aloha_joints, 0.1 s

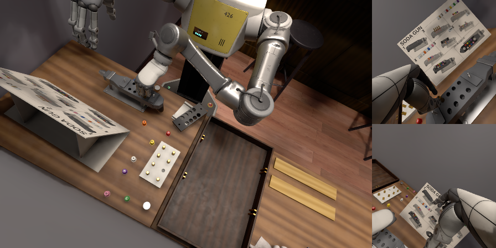R joints 90 81 -42 109 -91 98 -130, 514 -258 374, 0 0 -100, 100 0 0, 104, tips 9 -10 133, 25 112 135, 7 113 135, -11 113 131. L joints 84 20 -73 124 46 -100 97, 495 -144 128, 5 0 -100, -95 30 -4, 3, tips 16 -37 134, 17 -63 136, 7 -49 68, -11 -47 60. Torso joints 654. Base. Camera 882 40 766, -46 1 -89, -34 92 19
[1.467, 0.347, -1.277, 2.166, 0.809, -1.748, 1.697, 0.03, 0.016, -0.037, 0.134, 0.017, -0.063, 0.136, 0.007, -0.049, 0.068, -0.011, -0.047, 0.060, 1.565, 1.407, -0.733, 1.908, -1.586, 1.714, -2.268, 1.00, 0.009, -0.010, 0.133, 0.025, 0.112, 0.135, 0.007, 0.113, 0.135, -0.011, 0.113, 0.131, 0.654, 0.000, 0.000, 0.000]

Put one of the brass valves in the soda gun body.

[1.498, 0.411, -1.215, 2.162, 0.887, -1.757, 1.684, 0.11, 0.015, -0.033, 0.134, 0.016, -0.070, 0.136, 0.007, -0.050, 0.072, -0.011, -0.045, 0.065, 1.570, 1.403, -0.734, 1.903, -1.586, 1.718, -2.269, 1.00, 0.009, -0.010, 0.133, 0.025, 0.112, 0.135, 0.007, 0.113, 0.135, -0.011, 0.113, 0.131, 0.652, 0.000, 0.000, 0.000]
